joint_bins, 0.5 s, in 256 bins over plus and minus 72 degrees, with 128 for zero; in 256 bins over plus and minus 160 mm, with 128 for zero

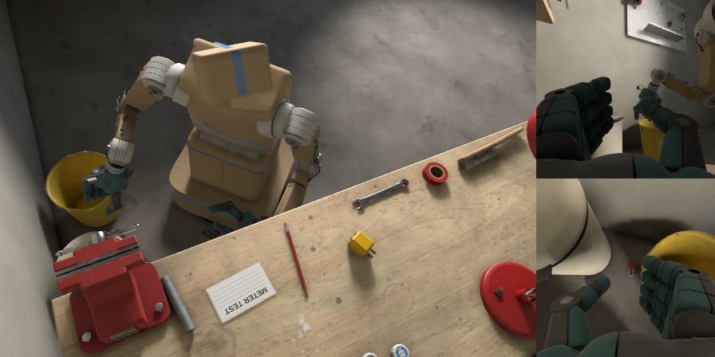R joints 10 34 141 10 -101 143, 470 -357 353, 41 -23 -88, -50 -87 0, 56, tips 0 -42 181, 43 40 184, 14 40 184, -14 40 184, -43 40 184. L joints 2 11 104 132 -75 -21, 418 75 458, 31 -84 44, -94 -34 0, 50, tips 0 39 180, 43 -36 184, 14 -36 184, -14 -36 184, -43 -36 184. Torso joints 28. Camera 916 290 1707, -51 -7 -86, -34 93 13

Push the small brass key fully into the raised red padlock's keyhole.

133 101 113 102 131 101 89 128 128 128 128 128 128 128 128 128 128 128 128 128 128 128 128 128 128 128 128 128 81 128 128 128 128 128 128 128 128 128 128 128 128 128 128 128 128
